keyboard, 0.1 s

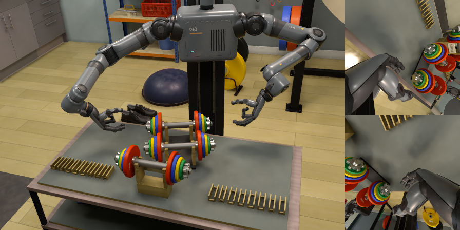R -278 820 1309, 97 3 25, -4 100 2, 65, tips 17 6 124, 27 88 124, 6 87 124, -13 40 66. L 227 821 1317, -97 15 18, -5 -89 45, 66, tips 17 -6 123, 27 -87 125, 6 -88 124, -13 -40 66. Base. Camera 1727, -3 53 85, 100 6 0

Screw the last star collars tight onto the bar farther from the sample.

esc
